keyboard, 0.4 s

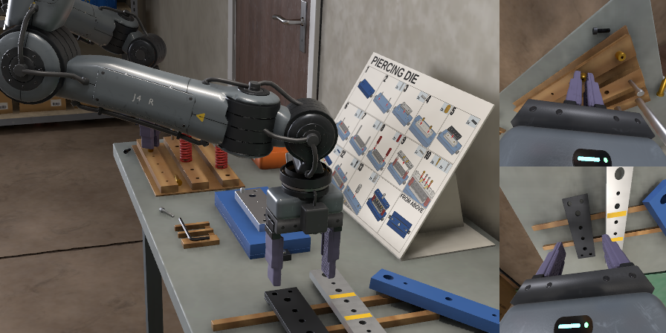R 80 511 941, 0 100 1, 95 0 30, 70. L -219 561 1631, 0 100 0, 47 0 88, 11. Base. Camera 605, 0 35 94, 100 -1 0

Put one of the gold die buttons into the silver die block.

L> r15 x11
